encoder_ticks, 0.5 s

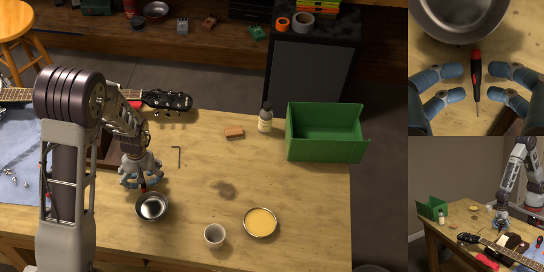R joints 0 29 127 1 24 -116, 683 -2 15, -1 1 -100, -42 91 1, 28, tips 18 -22 131, 18 22 131, -18 22 131, -18 -22 131. Torso joints 466. Base. Camera 5 -371 1194, 60 15 -79, 21 -98 -2
2053,2383,3492,2057,2321,731,28,18,-22,131,18,22,131,-18,22,131,-18,-22,131,466,0,0,2048

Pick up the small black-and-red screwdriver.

2051,2404,3495,2050,2296,736,26,18,-21,131,18,20,131,-18,20,131,-18,-20,131,466,0,0,2048
